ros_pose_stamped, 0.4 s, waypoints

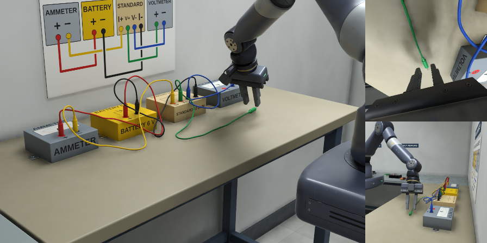R 594 -350 38, 6 -42 -91, 99 15 0, 26. Camera -202 862 472, 63 -71 -33, -75 -66 1
pose: {position: {x: 0.5937, y: -0.3495, z: 0.0379}, orientation: {x: 0.638, y: 0.739, z: -0.140, w: 0.163}}
gripper: {position: 0.0262}

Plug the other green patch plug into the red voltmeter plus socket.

pose: {position: {x: 0.5931, y: -0.3511, z: 0.0151}, orientation: {x: 0.638, y: 0.740, z: -0.140, w: 0.164}}
